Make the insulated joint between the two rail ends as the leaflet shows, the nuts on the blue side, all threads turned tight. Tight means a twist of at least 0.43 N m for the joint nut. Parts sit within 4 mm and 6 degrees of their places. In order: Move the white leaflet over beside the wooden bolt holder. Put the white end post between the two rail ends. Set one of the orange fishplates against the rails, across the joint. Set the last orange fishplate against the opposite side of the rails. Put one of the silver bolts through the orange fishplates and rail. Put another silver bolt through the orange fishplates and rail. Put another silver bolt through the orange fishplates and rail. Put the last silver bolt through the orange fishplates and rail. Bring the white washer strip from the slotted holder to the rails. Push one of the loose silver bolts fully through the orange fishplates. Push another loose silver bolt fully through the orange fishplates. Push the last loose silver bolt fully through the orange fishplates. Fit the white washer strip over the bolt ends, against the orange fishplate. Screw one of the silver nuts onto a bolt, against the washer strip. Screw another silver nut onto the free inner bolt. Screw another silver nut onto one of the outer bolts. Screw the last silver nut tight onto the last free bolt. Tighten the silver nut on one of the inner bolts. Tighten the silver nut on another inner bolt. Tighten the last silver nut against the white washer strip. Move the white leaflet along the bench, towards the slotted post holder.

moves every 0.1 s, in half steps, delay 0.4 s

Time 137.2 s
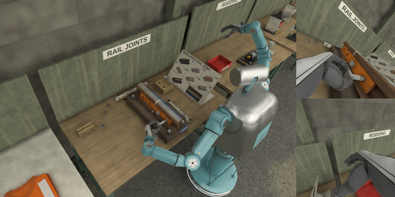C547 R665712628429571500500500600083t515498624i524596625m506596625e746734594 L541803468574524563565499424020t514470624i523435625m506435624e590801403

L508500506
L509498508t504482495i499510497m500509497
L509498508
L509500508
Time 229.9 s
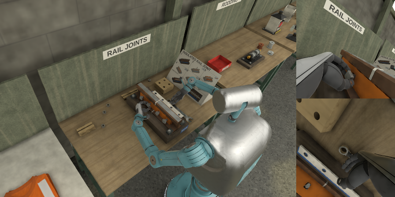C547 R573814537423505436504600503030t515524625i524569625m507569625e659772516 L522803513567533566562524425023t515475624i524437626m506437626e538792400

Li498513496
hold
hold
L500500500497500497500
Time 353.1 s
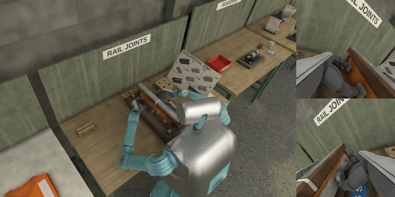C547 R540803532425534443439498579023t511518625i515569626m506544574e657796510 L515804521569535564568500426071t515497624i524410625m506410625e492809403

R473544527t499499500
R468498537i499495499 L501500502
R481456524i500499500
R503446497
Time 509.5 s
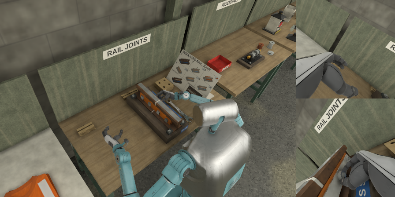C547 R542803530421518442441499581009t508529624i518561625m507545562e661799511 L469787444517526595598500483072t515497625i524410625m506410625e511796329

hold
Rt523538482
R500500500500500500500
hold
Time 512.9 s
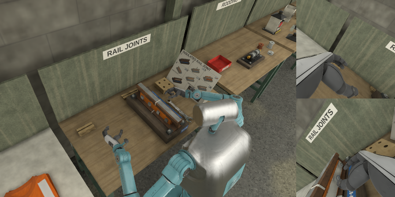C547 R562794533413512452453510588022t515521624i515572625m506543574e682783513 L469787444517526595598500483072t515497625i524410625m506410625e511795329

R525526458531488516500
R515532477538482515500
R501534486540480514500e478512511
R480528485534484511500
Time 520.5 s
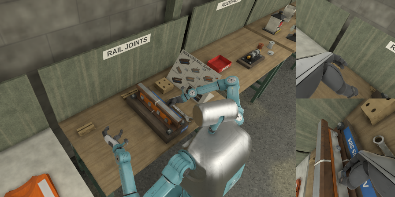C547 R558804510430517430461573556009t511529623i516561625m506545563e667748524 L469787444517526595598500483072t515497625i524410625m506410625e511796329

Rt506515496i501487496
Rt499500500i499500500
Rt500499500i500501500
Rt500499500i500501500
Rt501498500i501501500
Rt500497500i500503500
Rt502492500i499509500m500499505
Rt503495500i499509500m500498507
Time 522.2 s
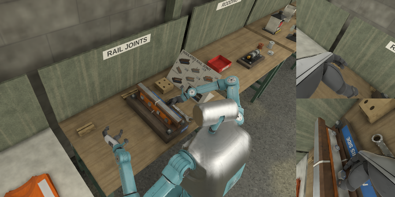C547 R558804510431516430462575554022t514521624i515573625m506544574e666748524 L469787444517526595598500483072t515497625i524410625m506410625e511795329

R503500497550500545500t501500500
R502500499554500546500
R502500499555500548500
R502500499554500546500e511560491
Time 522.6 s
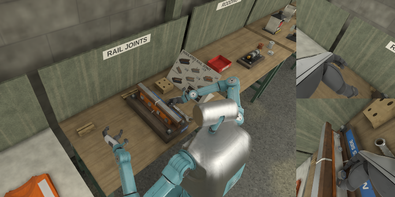C547 R558804510428518433453560565022t515521624i515573625m506544574e668750523 L469787444517526595598500483072t515497625i524410625m506410625e511795329

R503500497551500543500
R502500496543498537500
R500500497531498529500
R500500500516500516500
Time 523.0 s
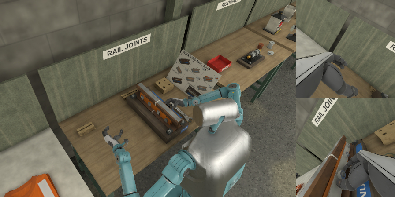C547 R558804510422519440441512580022t515521624i515573625m506544574e674762521 L469787444517526595598500483072t515497625i524410625m506410625e511795329

R500500500505500506500
hold
hold
R498502501t500502500i500498500
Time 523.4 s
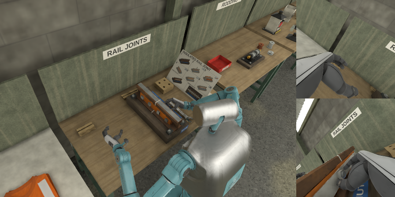C547 R558804510419516444442475577022t515521624i515573625m506544574e673770521 L469787444517526595598500483072t515497625i524410625m506410625e511795329

Rt500504500i500495500
hold
Rt500503500i500495500
Rt500503500i500495500
Ri500495500
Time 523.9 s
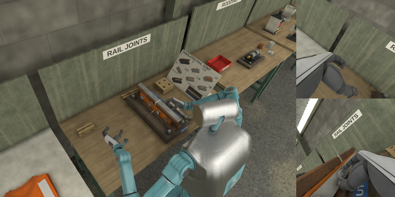C547 R558803510418516444442473577022t515521624i515572625m506544574e673770521 L469787444517526595598500483072t515497625i524410625m506410625e511795329

Rt500503500i500495500
Rt500503500i500495500
Rt500500501i499500500
Rt501511497i502487496m500500499
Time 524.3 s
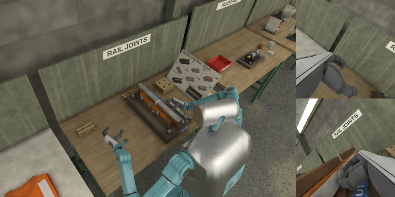C547 R558804510418516444442473577015t516525624i516567625m506544574e673770521 L469787444517526595598500483072t515497625i524410625m506410625e511795329

Rt502525491i504475489m500500497
Rt504534485i507466483
R500500500m500500497
Rt504533486i507467483m500500497
Rm500500497
Rm500500497
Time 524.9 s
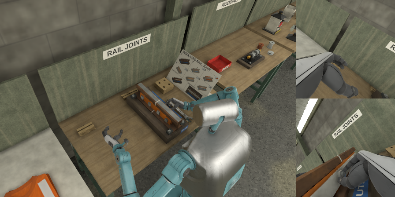C547 R558804510418516444442473577009t515529624i515562625m506544572e673770521 L469787444517526595598500483072t515497625i524410625m506410625e511796329

hold
Rm500500497
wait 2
R498500501487500490500m500500497
R498500501476500481500
R498500501473500476500
R498500501473500476500m500501499
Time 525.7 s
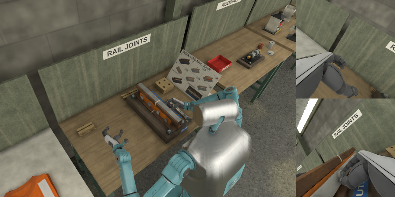C547 R558804510418516444442473577009t515529624i515561625m507544566e673770521 L469787444517526595598500483072t515497625i524410625m506410625e511795329

R500502503473500476500e504480502
R501502502474500478500t510534486i506468484
R500504500474500478500
R500504500477500478500t513535485
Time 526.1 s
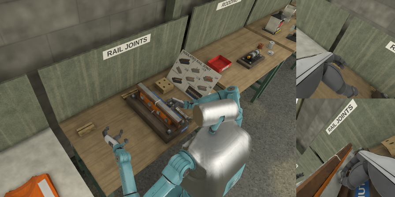C547 R558803510420517442440493580009t511529624i516561625m507544563e674768521 L469787444517526595598500483072t515497625i524410625m506410625e511795329

R502504499478500479500
R502504499479500481500t516535485
R502504499483498486500
R503504500488498489500
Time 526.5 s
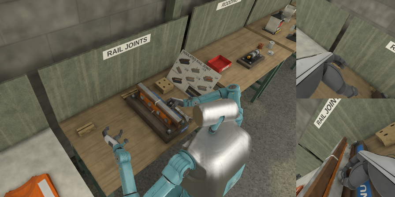C547 R557803510423518439441517579009t508528623i517560625m507545563e675764521 L469787444517526595598500483072t515497625i524410625m506410625e511796329

R504504499492498491500t519535485i505470485
R503504497494498492500
R503504497492500494500t520536484
R503504497492500494500
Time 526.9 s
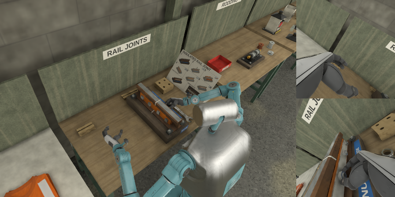C547 R557803511425518437444533576009t506529623i517559625m507545563e673759522 L469787444517526595598500483072t515497625i524410625m506410625e511796329

R503504497494498492500t521536484i505471486
R503504497494498492500
R503504497492498494500t523536484
R503504497492498494500
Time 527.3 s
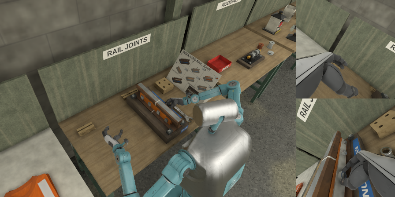C547 R557803511425518436446538575009t506528623i517560625m507545563e672757522 L469787444517526595598500483072t515497625i524410625m506410625e511796329

Rt523537483
R500500500500500500500
Rt524537482
hold
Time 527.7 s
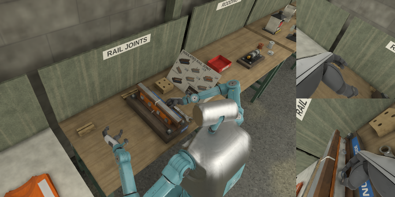C547 R557803511426517435447543573009t506528623i517560625m507545563e672756523 L469787444517526595598500483072t515497625i524410625m506410625e511795329

hold
hold
Rt522537484i505472487
Rt512518495i501486495
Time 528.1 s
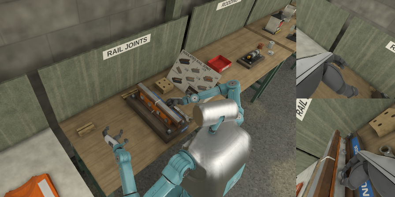C547 R557803511425518436446542573009t507528623i517559625m507545563e672756523 L469787444517526595598500483072t515497625i524410625m506410625e511795329

Rt501500500i501500500
Rt500499500i500501500
Rt501499500i500502500
Rt502499500i500502500
Rt502497500i500503500
Rt505492500i499510500m500499504
Rt508493501i498512500m500498507
Rt507497501i499508500m500498508
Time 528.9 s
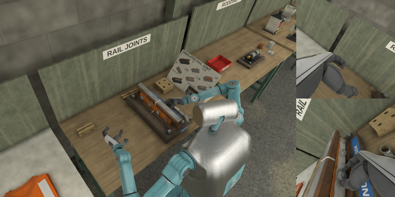C547 R557803511426517435447543573013t505525623i517562625m507545563e672756523 L469787444517526595598500483072t515497625i524410625m506410625e511795329

Rt504501500i499502500m499500506
Rt503503500m499501504
Rm500501503
Rt502502500m500500502
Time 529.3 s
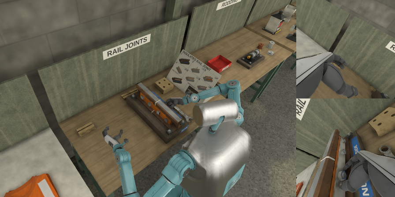C547 R557803511426518435447543573024t512519624i516572625m507543568e672756523 L469787444517526595598500483072t515497625i524410625m506410625e511795329

hold
Rt502502500
R507498505t502502501
R516494513
R521492519t500499500
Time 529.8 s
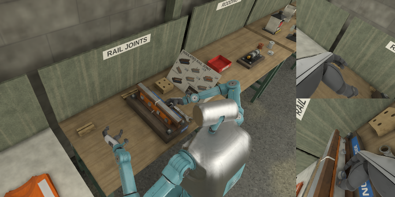C547 R557803511426517435447543573022t515521624i515573625m506544574e672756523 L469787444517526595598500483072t515497625i524410625m506410625e511795329

R521494519t499499500
R514496514
R507498505
hold
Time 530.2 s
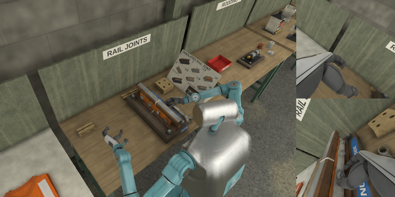C547 R560802512426518435447543573020t516523625i515573625m506543574e674757522 L469787444517526595598500483072t515497625i524410625m506410625e511795329

hold
hold
hold
Re503512497
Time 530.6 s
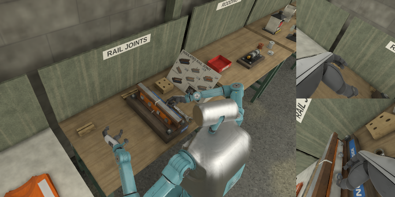C547 R562802514426518435447543573022t515521625i515573625m506543574e679760520 L469787444517526595598500483072t515497625i524410625m506410625e511795329

Re506522495
Re508528494
Re509530492
Re511534491
Re508536491
Re507538489
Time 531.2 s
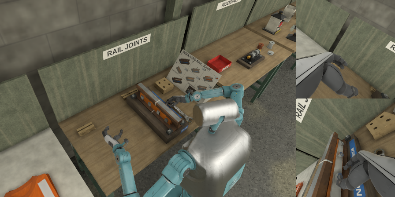C547 R562802514426518435447543573022t515521625i515573625m506543574e679762520 L469787444517526595598500483072t515497625i524410625m506410625e511795329

Re505540488
Re504542486
Re503544485
Re502546483
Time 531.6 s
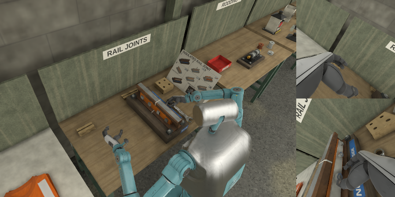C547 R562802514426518435447543573022t515521625i515573625m506543574e681769518 L469787444517526595598500483072t515497625i524410625m506410625e511796329

Re499548480
Re495552478
Re493556475
Re489562470
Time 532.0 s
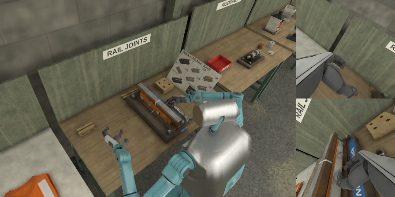C547 R562802514426518435447543573022t515521625i515573625m506543574e682778515 L469787444517526595598500483072t515497625i524410625m506410625e511796329

Re483566467
Re477568462
Re470570457
Re461570452
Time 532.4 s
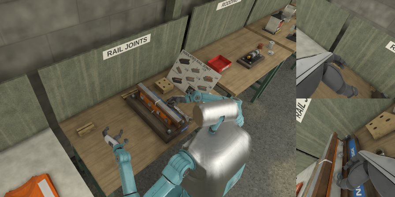C547 R562802514426518435447543573022t515521625i515573625m506543574e682789510 L469787444517526595598500483072t515497625i524410625m506410625e511795329

Re452568451
Re445564449
Re454546460
hold
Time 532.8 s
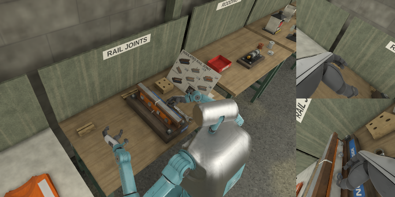C547 R562802514426517435447543573022t515521625i515573625m506543574e677803502 L469787444517526595598500483072t515497625i524410625m506410625e511795329

hold
hold
R521484493509500508500
R541470484520500515500
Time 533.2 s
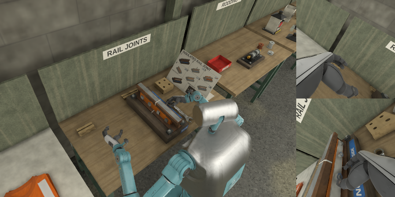C547 R562802515426517435447543573022t515521625i515573625m506543574e667816493 L469787444517526595598500483072t515497625i524410625m506410625e511796329

R552476472525500518500
R550490464525498521500
R542506460525498521500
R532516461521498519500
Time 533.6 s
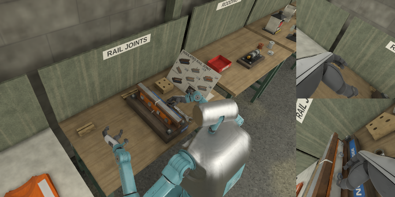C547 R563800514425518436446540574022t515521625i515573625m506543574e668816491 L469787444517526595598500483072t515497625i524410625m506410625e511796329

R521522462517500514500e524516434
R513522466515500511500
R505520468509500508500
R497516471505498506500
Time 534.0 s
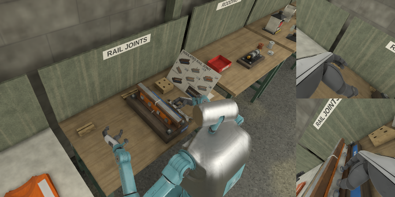C547 R574798507423519439442518579022t515521625i515573625m506543574e680818481 L469787444517526595598500483072t515497625i524410625m506410625e511796329

R487510475503498503500
R481504480
R478500482
R480498482
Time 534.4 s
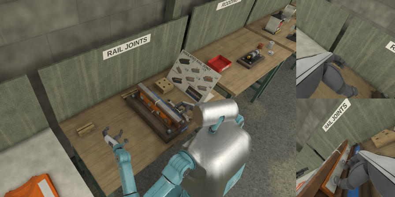C547 R577802500421519441441504581022t515521625i515573625m506543574e684821469 L469787444517526595598500483072t515497625i524410625m506410625e511795329

R488500489
hold
hold
hold
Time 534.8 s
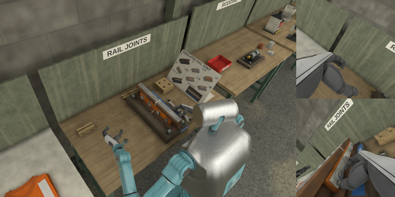C547 R573804495421518441440502580022t515521625i515573625m506543574e682823466 L469787444517526595598500483072t515497625i524410625m506410625e511796329

hold
R500500500513500510500
R500500500524500519500
R500502500525500521500
R498500501520502518500
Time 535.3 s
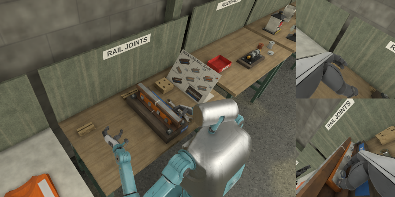C547 R572804494422518441440502580022t515521625i515573625m506543574e680823466 L469787444517526595598500483072t515497625i524410625m506410625e511796329

R498500501512502511500
hold
hold
hold
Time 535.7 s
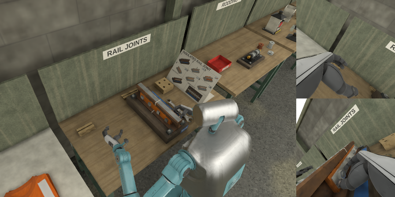C547 R572804494420518443441486579022t515521625i515573625m506543574e681823463 L469787444517526595598500483072t515497625i524410625m506410625e511796329

Rt500506500i500496501
R502500499499498498500
Ri500495500
Rt500505500i500493500
Rt500501500i500493500
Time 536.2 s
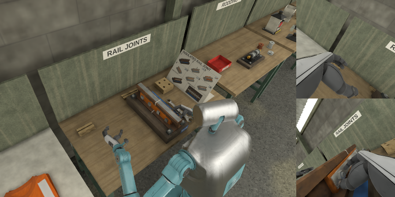C547 R572804494418517445442479579022t515521625i515573625m506543574e681824462 L469787444517526595598500483072t515497625i524410625m506410625e511796329

Ri500494500
Rt500500499i501493499
Rt500509498i501491498
Rt502523493i503479492m500500497
